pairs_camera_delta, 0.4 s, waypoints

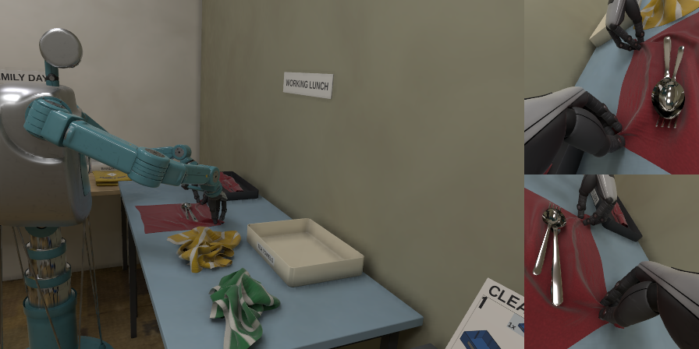R -168 167 1509, -5 97 24, 39 -21 90, 1, tips 15 38 125, 21 52 126, 4 55 126. L -256 112 1713, -4 97 24, -92 -13 36, 6, tips 15 -35 124, 21 -56 126, 4 -56 125. Base. Camera 551, 5 -97 -24

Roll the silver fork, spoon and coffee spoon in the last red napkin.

R: position x=-1 y=+3 z=+1 rotation rx=-0.3 ry=+0.0 rz=+0.1 grip=-1 thumb thumb_x=+1 thumb_y=+11 thumb_z=-3 index index_x=-1 index_y=-8 index_z=-3 middle middle_x=+0 middle_y=-6 middle_z=+0 | L: position x=-1 y=+4 z=+0 rotation rx=+0.2 ry=-0.1 rz=+0.4 grip=-6 thumb thumb_x=+0 thumb_y=-7 thumb_z=+0 index index_x=+0 index_y=+9 index_z=-1 middle middle_x=+0 middle_y=+8 middle_z=+0 | base forward=+0 left=+0 turn_left=+0.0
